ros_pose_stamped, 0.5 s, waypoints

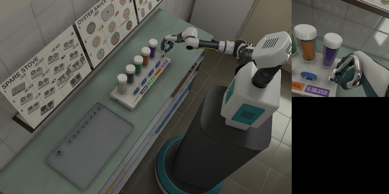R 451 -460 117, 20 29 -94, 91 -42 6, 7, tips 15 32 124, 24 59 125, 5 48 122, -10 43 56, -22 42 51. Base. Camera 325 744 1485, 9 -51 -86, -95 -29 8
pose: {position: {x: 0.4514, y: -0.4599, z: 0.1167}, orientation: {x: -0.826, y: -0.536, z: -0.163, w: 0.068}}
gripper: {position: 0.0068}
thumb: {thumb_x: 0.0154, thumb_y: 0.0319, thumb_z: 0.1244}
index: {index_x: 0.0241, index_y: 0.0590, index_z: 0.1254}
middle: {middle_x: 0.0054, middle_y: 0.0485, middle_z: 0.1219}
ring: {ring_x: -0.0098, ring_y: 0.0430, ring_z: 0.0555}
little: {little_x: -0.0219, little_y: 0.0418, little_z: 0.0506}
base: {forward: 0.0000, left: 0.0000, turn_left: 0.000}

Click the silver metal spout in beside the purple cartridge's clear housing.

pose: {position: {x: 0.4514, y: -0.4606, z: 0.1177}, orientation: {x: -0.846, y: -0.520, z: -0.113, w: 0.026}}
gripper: {position: 0.0000}
thumb: {thumb_x: 0.0203, thumb_y: 0.0465, thumb_z: 0.1202}
index: {index_x: 0.0215, index_y: 0.0456, index_z: 0.1200}
middle: {middle_x: 0.0054, middle_y: 0.0486, middle_z: 0.1220}
ring: {ring_x: -0.0099, ring_y: 0.0429, ring_z: 0.0555}
little: {little_x: -0.0214, little_y: 0.0414, little_z: 0.0515}
base: {forward: 0.0000, left: -0.0002, turn_left: 0.000}
